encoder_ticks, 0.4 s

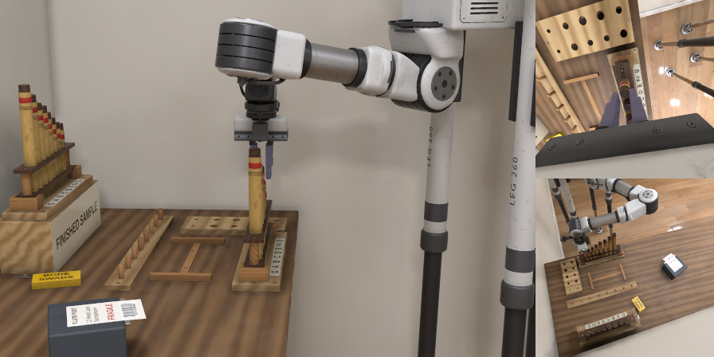R joints -17 102 94 133 84 79 -5, 472 -269 918, 0 -1 -100, -94 33 0, 18. Torso joints 655. Base. Camera 898 1299 1308, -26 -93 -24, -96 27 -1
1857,3207,3121,3556,3005,2942,1988,18,655,0,0,2048

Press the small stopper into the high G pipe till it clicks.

1858,3206,3125,3555,3009,2940,1987,9,655,0,0,2048
